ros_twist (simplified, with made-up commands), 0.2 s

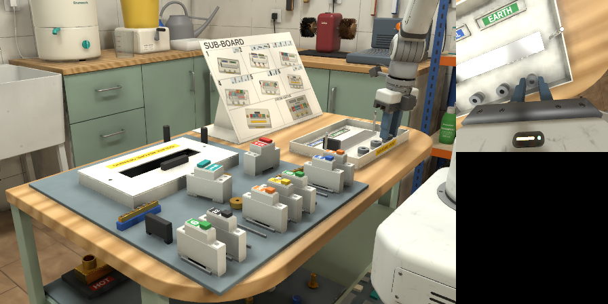R 382 -427 34, 10 -3 -99, -29 -96 0, 25. Base. Camera -10 674 373, 62 -71 -34, -76 -65 -1

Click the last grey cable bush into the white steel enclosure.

twist: {linear: {x: -0.001, y: -0.001, z: -0.030}, angular: {x: 0.00, y: 0.00, z: 0.00}}
gripper: {position: 0.000}
cmd_vel: {linear: {x: 0.000, y: 0.000}, angular: {z: 0.00}}
